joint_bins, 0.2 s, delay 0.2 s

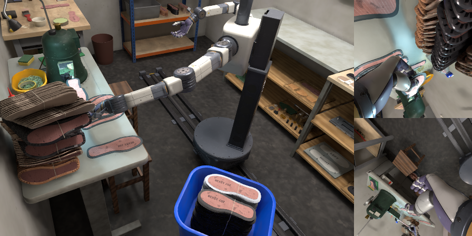R joints 92 70 -96 121 -90 32 -12, 551 -151 925, 53 85 2, 13 -6 -99, 47, tips 15 16 124, 21 78 126, 4 78 126, -13 78 122, -28 80 109. L joints 81 82 -96 33 -20 48 -83, 531 835 905, 99 -3 12, -12 -12 99, 0, tips 16 -35 124, 22 -50 126, 4 -48 126, -13 -47 122, -28 -49 109. Torso joints 543. Base. Camera -267 1540 1706, 30 -70 -65, -89 -45 6

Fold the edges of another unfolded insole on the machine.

128 128 128 128 128 128 128 125 128 128 128 128 128 128 128 128 128 128 128 128 128 128 128 128 128 128 128 128 128 128 0 128 128 128 128 128 128 128 129 127 128 128 128 128 128 128 128 128 128 128
